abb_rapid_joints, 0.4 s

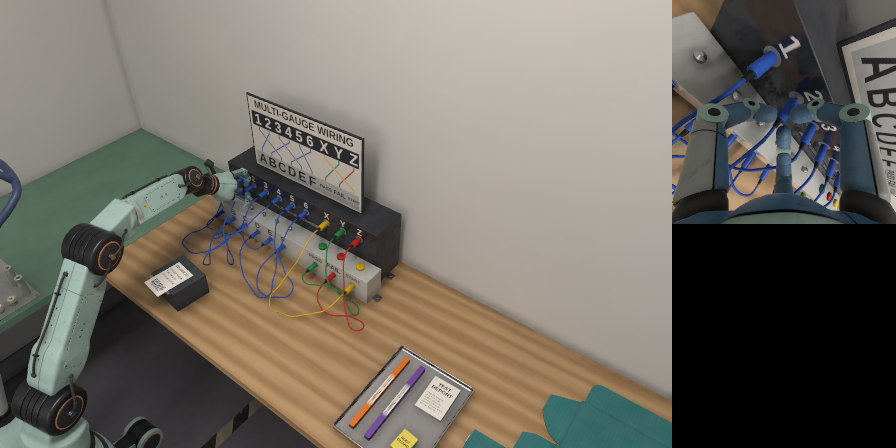R joints -15 21 68 -33 28 96, 763 131 156, 80 -1 -60, 28 -87 40, 18, tips 0 -17 133, 14 8 132, -16 9 132. Torso joints 19. Base. Camera -121 -981 1186, 58 49 -65, 63 -78 -3
MoveAbsJ [-15.0,21.0,68.3,-32.6,27.8,95.9], vmax, fine, tool0;
g_MoveTo 18.4;
Set_thumb [0.0,-17.4,132.5];
Set_index [14.3,8.0,131.6];
Set_middle [-15.7,8.6,132.4];
Set_torso [18.5];
Set_base [0.0,0.0,0.0];

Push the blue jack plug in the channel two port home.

MoveAbsJ [-14.9,20.2,69.7,-30.9,27.9,94.1], vmax, fine, tool0;
g_MoveTo 18.5;
Set_thumb [0.0,-17.0,132.5];
Set_index [14.8,8.3,131.6];
Set_middle [-15.3,8.2,132.3];
Set_base [0.1,-0.1,0.0];
